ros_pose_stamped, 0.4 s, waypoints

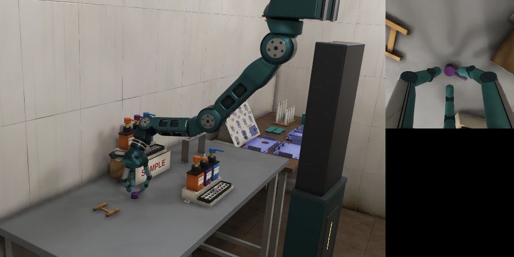R 530 186 50, 0 0 -100, 1 -100 0, 42, tips 0 -29 153, 25 14 153, -25 15 153. Base. Camera -455 1214 702, 55 -79 -28, -81 -59 6
pose: {position: {x: 0.5299, y: 0.1860, z: 0.0496}, orientation: {x: -1.000, y: -0.003, z: -0.001, w: 0.001}}
gripper: {position: 0.0415}
thumb: {thumb_x: 0.0000, thumb_y: -0.0291, thumb_z: 0.1526}
index: {index_x: 0.0249, index_y: 0.0144, index_z: 0.1525}
middle: {middle_x: -0.0254, middle_y: 0.0147, middle_z: 0.1528}
base: {forward: 0.0000, left: 0.0000, turn_left: 0.000}

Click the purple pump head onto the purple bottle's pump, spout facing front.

pose: {position: {x: 0.5305, y: 0.1849, z: 0.0209}, orientation: {x: -1.000, y: 0.001, z: 0.000, w: 0.001}}
gripper: {position: 0.0414}
index: {index_x: 0.0249, index_y: 0.0142, index_z: 0.1524}
middle: {middle_x: -0.0256, middle_y: 0.0146, middle_z: 0.1528}
base: {forward: -0.0002, left: 0.0000, turn_left: 0.000}
